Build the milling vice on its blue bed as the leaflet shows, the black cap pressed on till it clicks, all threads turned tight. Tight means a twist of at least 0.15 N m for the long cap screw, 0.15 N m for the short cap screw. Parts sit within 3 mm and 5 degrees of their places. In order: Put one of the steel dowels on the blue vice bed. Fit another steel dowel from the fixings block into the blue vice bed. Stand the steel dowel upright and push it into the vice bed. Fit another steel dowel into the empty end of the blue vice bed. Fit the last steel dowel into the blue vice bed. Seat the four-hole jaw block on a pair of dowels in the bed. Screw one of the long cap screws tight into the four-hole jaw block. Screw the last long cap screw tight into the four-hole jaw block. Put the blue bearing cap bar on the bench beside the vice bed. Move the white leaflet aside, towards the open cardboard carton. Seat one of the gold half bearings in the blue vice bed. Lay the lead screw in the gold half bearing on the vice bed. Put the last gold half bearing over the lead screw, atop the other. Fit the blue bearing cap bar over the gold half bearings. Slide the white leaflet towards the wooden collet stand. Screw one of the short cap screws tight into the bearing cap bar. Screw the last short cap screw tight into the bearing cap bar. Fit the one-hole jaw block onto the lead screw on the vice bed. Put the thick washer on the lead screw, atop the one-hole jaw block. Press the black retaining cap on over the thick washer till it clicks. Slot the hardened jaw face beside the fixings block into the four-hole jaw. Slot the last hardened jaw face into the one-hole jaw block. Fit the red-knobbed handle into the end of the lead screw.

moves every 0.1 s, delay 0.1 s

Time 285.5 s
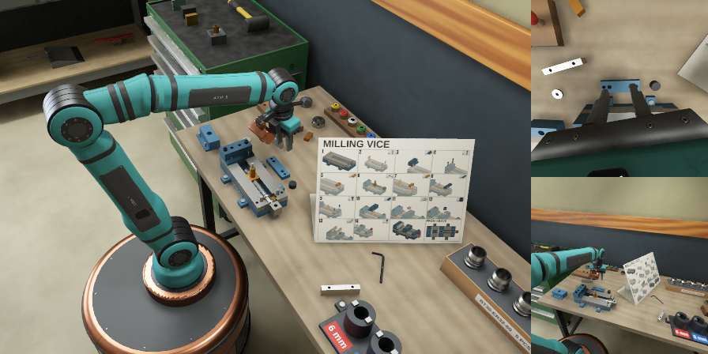C544 R520731526508599507567500426036

R545504561497484503500
R541507562497485503500
R537511562496485503500
R528519557497487502500
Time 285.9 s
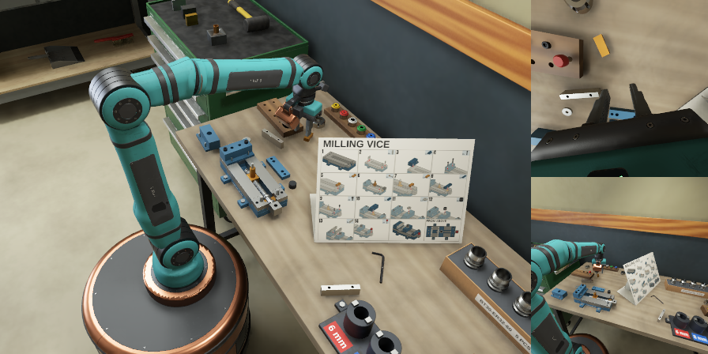C544 R535733547503600503580500439036

R518526548497489502500
R508529532499492501500
R502527517499495501500
R499518507
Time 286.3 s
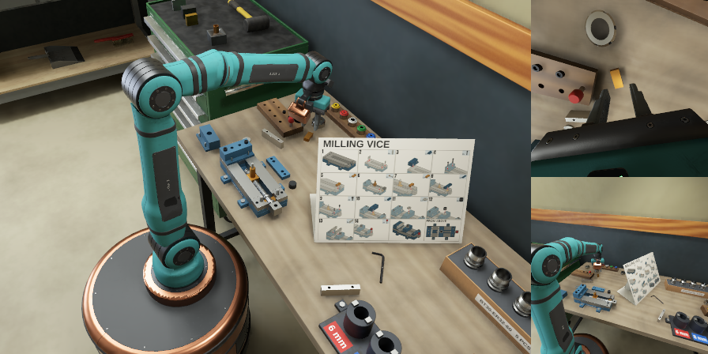C544 R542741562500600500586500450036

hold
hold
R500499499
hold
hold
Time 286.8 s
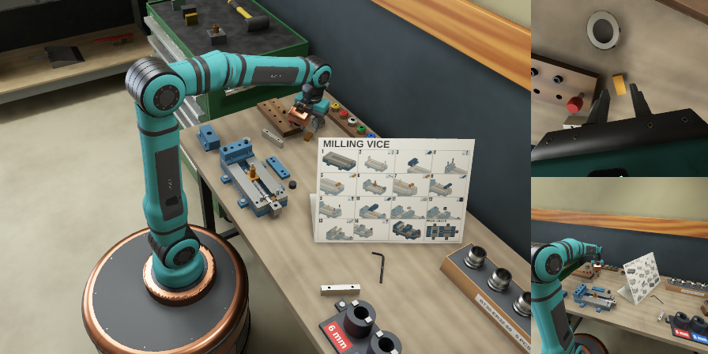C544 R541745563500600499587500451036

hold
R499506499
R499513499
R499517499
